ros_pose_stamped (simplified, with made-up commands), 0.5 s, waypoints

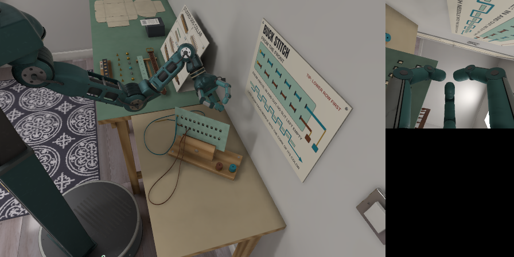R 432 -462 262, -40 -91 -12, -32 1 95, 16, tips 0 -16 137, 14 8 136, -15 8 137. Base. Camera -194 -753 889, 56 37 -74, 59 -81 4
pose: {position: {x: 0.4318, y: -0.4621, z: 0.2623}, orientation: {x: 0.702, y: -0.260, z: -0.038, w: 0.661}}
gripper: {position: 0.0163}
thumb: {thumb_x: 0.0000, thumb_y: -0.0165, thumb_z: 0.1365}
index: {index_x: 0.0138, index_y: 0.0080, index_z: 0.1365}
middle: {middle_x: -0.0146, middle_y: 0.0085, middle_z: 0.1369}
base: {forward: 0.0000, left: 0.0000, turn_left: 0.000}

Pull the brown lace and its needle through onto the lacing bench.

pose: {position: {x: 0.4331, y: -0.3760, z: 0.1534}, orientation: {x: 0.606, y: -0.524, z: -0.104, w: 0.590}}
gripper: {position: 0.0161}
thumb: {thumb_x: 0.0000, thumb_y: -0.0158, thumb_z: 0.1370}
index: {index_x: 0.0139, index_y: 0.0081, index_z: 0.1367}
middle: {middle_x: -0.0150, middle_y: 0.0089, middle_z: 0.1373}
